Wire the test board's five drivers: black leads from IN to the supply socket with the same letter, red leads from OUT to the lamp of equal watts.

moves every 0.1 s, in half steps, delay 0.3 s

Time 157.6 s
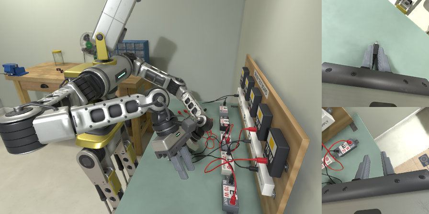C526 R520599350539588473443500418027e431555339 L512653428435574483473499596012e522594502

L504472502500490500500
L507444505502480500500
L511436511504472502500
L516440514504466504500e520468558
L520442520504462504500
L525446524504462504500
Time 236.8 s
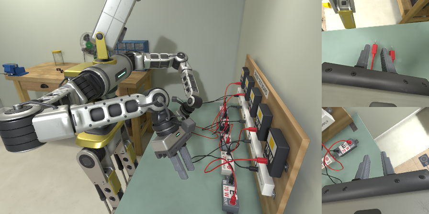C526 R520599350539588473443500418027e431554339 L512650501445574538557500582027e528569538

hold
hold
L500500500500500500473
hold
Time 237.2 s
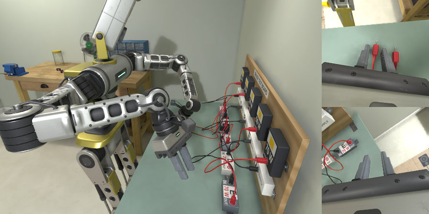C526 R520599350539588473443500418027e431554339 L512653502445574538557500582027e528571538

hold
hold
hold
hold
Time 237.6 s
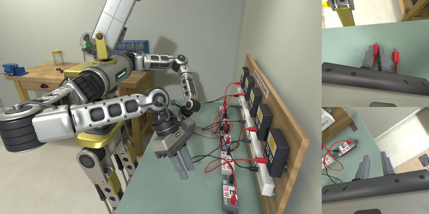C526 R520599350539588473443500418027e431554339 L512653502445574538557500582012e528571538

L502470496495500494500
L507440489491500489500e498448522
L516422476486500481500e494436525
L524418459483500476500
L534426442481502472500
L539440432481502470500
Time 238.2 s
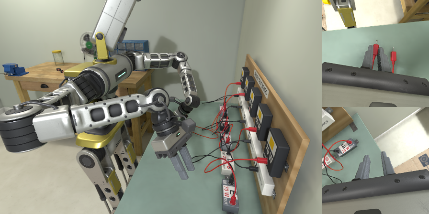C526 R520600350539588473443500418027e431554339 L513647500449578536557500582012e528565541

L544452423479502470500
L548462419479502472500
L550470416479502472500e504474465
L550474414479502470500e504474461
